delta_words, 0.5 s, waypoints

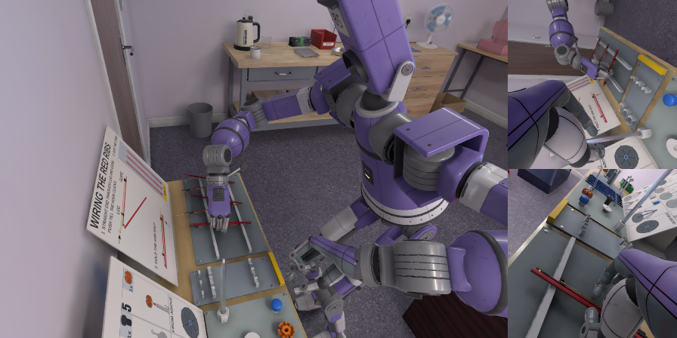R -50 701 632, 0 100 0, 11 0 -99, 5, tips 17 32 106, 18 62 108, 6 43 74, -10 41 66. L 110 498 319, -69 69 -21, 29 0 -96, 5, tips 15 -33 124, 15 -61 126, 6 -44 74, -10 -40 66. Base. Camera 710, 4 60 80, 100 -7 0

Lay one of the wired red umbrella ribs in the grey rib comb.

R left 14 near 1 tipaway 0 close 1t500500500i500500500m500500499r500500500 L right 0 tipaway 0 open 1i500501500m500500499r500500499 B500500500
